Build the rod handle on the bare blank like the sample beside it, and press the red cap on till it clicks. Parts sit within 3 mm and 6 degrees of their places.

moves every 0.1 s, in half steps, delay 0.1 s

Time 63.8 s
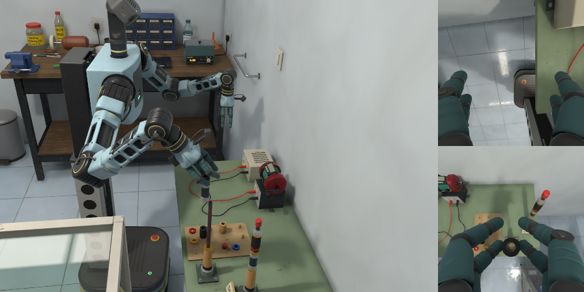C531 R498659479563577510515500401018t519483631i519517631m481518631r481482631e408667492 L516716680500600500504500400112t519566631i519434631m481434631r481566631e446688698

R509522505r500510497
R501538502
R497556504500500496500
R496582502501500493500r500511497e468546530
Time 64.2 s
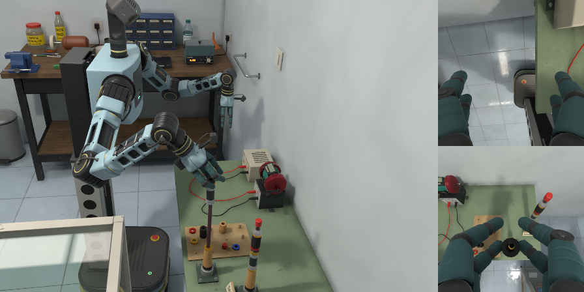C531 R501663480564577510515500401018t519483631i519517631m481517631r481482631e408668492 L515716680500600500504500400112t519566631i519434631m481434631r481566631e446688698

R496600502502500490500
R496610500502500490500
R495614503501500488500m500490497
R495614503501500488500
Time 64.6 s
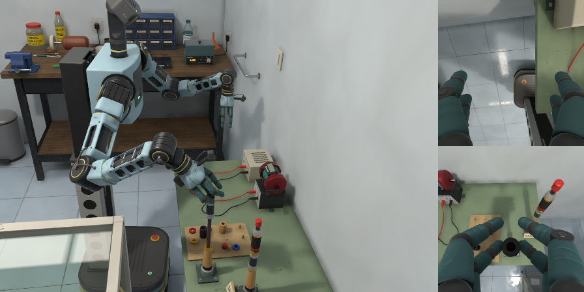C531 R501678480567573511515501401018t519483631i519517631m481518631r481482631e403676498 L515716680500600500504500400112t519566631i519434631m481434631r481566631e446688698

R495614503501500488500r500511497
R495604503500500491500
R495592503500500491500m500489497
R495574503r500511496
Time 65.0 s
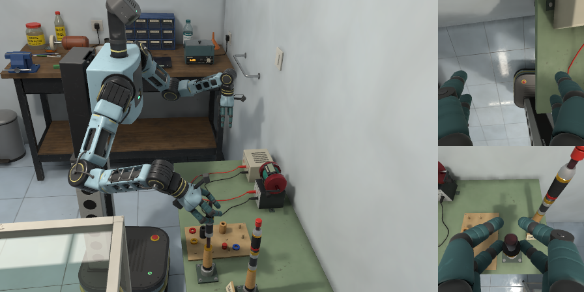C531 R501697480572569511515500401018t519483631i519517631m481518631r481483631e397685507 L515716680500600500504500400112t519566631i519434631m481434631r481566631e446688698

R496554502500500496500
R496532502m500488496
hold
hold
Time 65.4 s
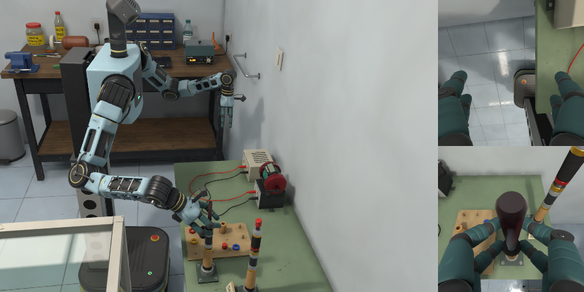C531 R501708480574567512516500401018t519483631i519517631m481518632r481483631e396689512 L516716680500600500504500400112t519566631i519434631m481434631r481566631e446688698

hold
R498498501500502500500t500494500i500506500m500493497r500505497
Rt500492500i500508500m500497497r500500497
Rm500499497r500499498
R492498502500502500500t500496500m500500497r500498498
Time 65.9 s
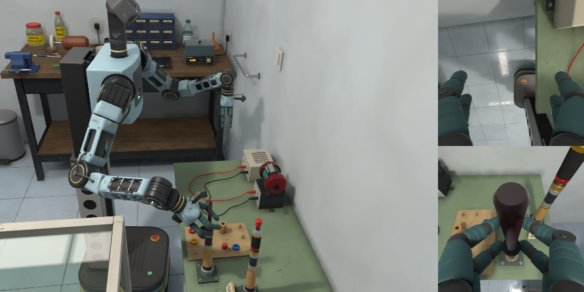C531 R501709480574567511515500401026t519479631i519521631m481519631r481482630e396689512 L516716680500600500504500400112t519566631i519434631m481434631r481566631e446688698

R467498500m500501498r500498499
R439498497500500500500m500502499r500497500e457496516
R423500501499488503500m500503501r500495502
R422504508499474507500m500505502r500495502
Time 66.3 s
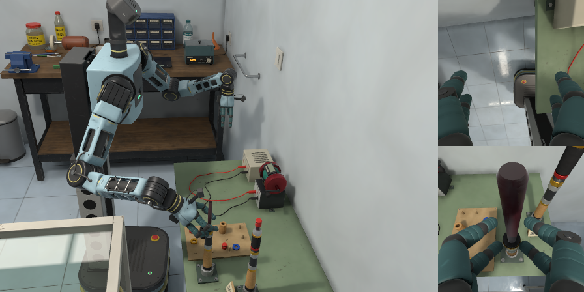C531 R497709480574567510514500401034t519475631i519525631m481520629r481480629e393689513 L516716680500600500504500400112t519566631i519434631m481434631r481566631e446688698

R432506516497462512500m500505502
R445510524496456515500
R460510532494454516500m500502501
R469512539493454514500
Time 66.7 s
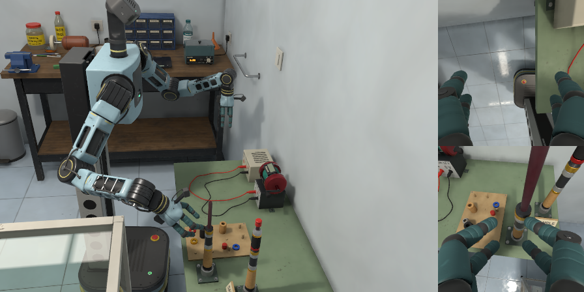C531 R485710482567571522531500405034t519475631i519525631m481524630r481475631e387686513 L515716680500600500504500400112t519566631i519434631m481434631r481566631e446688698

R479514545493454514500
R484516547493454514500
R492518550493454512500
R498518547491454513500
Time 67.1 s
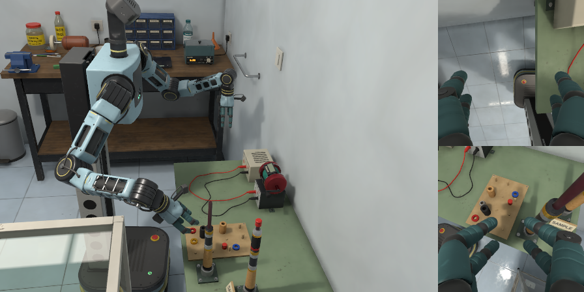C531 R481712489554577535555500416034t519475631i519525631m481525631r481475631e387683509 L515716680500600500504500400112t519566631i519434631m481434631r481566631e446688698

R501518546490456511500
R503518545490456511500
R503520545489456510500
R506520546488454508500
